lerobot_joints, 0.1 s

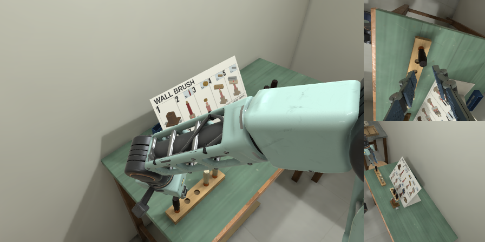R joints -7 8 11 124 -28 47 96, 431 25 151, 17 -29 -94, 86 51 0, 37. Torso joints 274. Base. Camera 139 225 751, 56 -47 -69, -68 -73 -5
{"j1.pos": -6.6, "j2.pos": 7.9, "j3.pos": 10.6, "j4.pos": 123.6, "j5.pos": -28.4, "j6.pos": 47.4, "j7.pos": 96.0, "grip.pos": 26, "t1.pos": 274.3, "forward.pos": 0.0, "left.pos": 0.0, "turn_left.pos": 0.0}

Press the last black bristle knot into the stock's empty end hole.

{"j1.pos": -6.4, "j2.pos": 7.9, "j3.pos": 10.6, "j4.pos": 123.6, "j5.pos": -28.0, "j6.pos": 47.3, "j7.pos": 95.5, "grip.pos": 26, "t1.pos": 274.3, "forward.pos": 0.0, "left.pos": -0.1, "turn_left.pos": 0.0}
